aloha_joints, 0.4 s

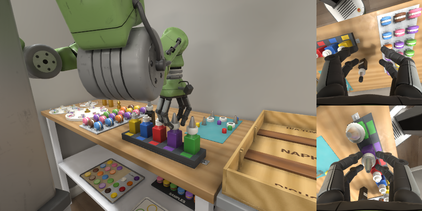R joints -1 -57 70 95 129 136 -8, 315 -192 973, 1 0 -100, -75 67 0, 29, tips 18 -22 147, 18 23 147, -18 22 147, -18 -23 147. L joints -16 -26 78 66 108 162 -2, 434 100 1044, 0 0 -100, 58 81 0, 52, tips 19 34 146, 18 -34 146, -18 -34 146, -18 34 146. Torso joints 829. Base. Camera -197 -318 1170, 91 32 -25, 32 -95 -4
[-0.271, -0.457, 1.359, 1.146, 1.877, 2.826, -0.044, 0.41, 0.019, 0.034, 0.146, 0.018, -0.034, 0.146, -0.018, -0.034, 0.146, -0.018, 0.034, 0.146, -0.022, -1.000, 1.218, 1.656, 2.248, 2.379, -0.144, 0.23, 0.018, -0.022, 0.147, 0.018, 0.023, 0.147, -0.018, 0.022, 0.147, -0.018, -0.023, 0.147, 0.829, 0.000, 0.000, 0.000]

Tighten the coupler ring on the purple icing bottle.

[-0.271, -0.457, 1.359, 1.146, 1.877, 2.826, -0.044, 0.42, 0.019, 0.035, 0.146, 0.018, -0.034, 0.147, -0.018, -0.035, 0.147, -0.018, 0.035, 0.146, -0.020, -0.992, 1.209, 1.655, 2.248, 2.380, -0.122, 0.15, 0.018, -0.016, 0.147, 0.018, 0.018, 0.147, -0.018, 0.017, 0.147, -0.018, -0.018, 0.147, 0.829, 0.000, 0.000, 0.000]
